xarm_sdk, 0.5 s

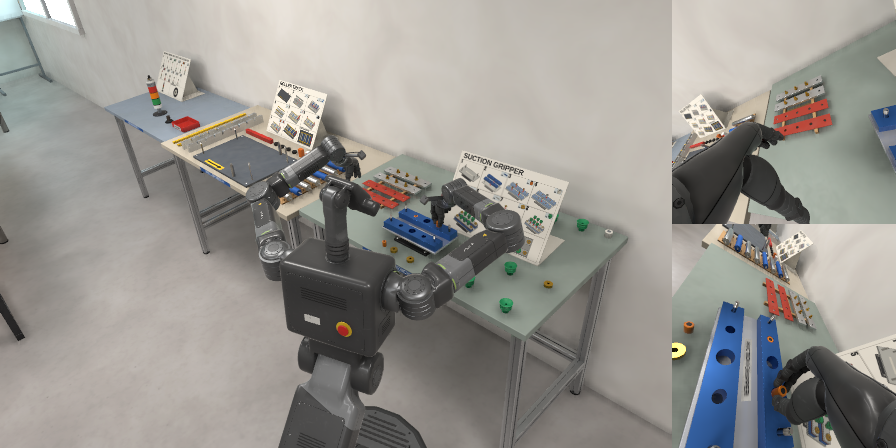R 613 -86 943, 2 3 -100, 77 64 4, 9, tips 15 33 124, 24 56 125, 7 57 125, -10 42 56, -22 42 51. L 620 263 1045, 0 0 -100, -100 -9 0, 96, tips 15 12 123, 21 -106 124, 4 -106 125, -13 -107 122, -28 -104 102. Base. Camera -957 -630 2066, 70 44 -55, 47 -88 -11
right.set_servo_cartesian([612.8, -85.5, 942.6, 178.0, -0.2, 129.9])
right.set_gripper_position(75)
right.move_thumb(15.5, 33.3, 124.0)
right.move_index(23.9, 56.4, 125.3)
right.move_middle(6.7, 57.1, 125.0)
right.move_ring(-10.4, 42.2, 56.3)
right.move_little(-21.9, 41.8, 51.1)
left.set_servo_cartesian([620.5, 263.2, 1044.5, -180.0, -0.1, -84.9])
left.set_gripper_position(850)
left.move_thumb(15.1, 12.0, 123.1)
left.move_index(21.1, -105.7, 124.2)
left.move_middle(4.0, -106.2, 125.3)
left.move_ring(-12.5, -106.9, 121.5)
left.move_little(-28.1, -104.4, 102.2)
base.move(0.0, 0.0, 0.0)

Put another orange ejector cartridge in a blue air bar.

right.set_servo_cartesian([613.2, -85.3, 936.8, 178.0, -0.2, 129.9])
right.set_gripper_position(0)
right.move_thumb(15.5, 38.3, 123.0)
right.move_index(22.9, 53.4, 124.3)
right.move_middle(5.7, 54.1, 125.0)
right.move_ring(-10.4, 42.2, 57.3)
right.move_little(-20.9, 40.8, 52.1)
left.set_servo_cartesian([620.5, 263.4, 1044.4, -180.0, 0.0, -84.9])
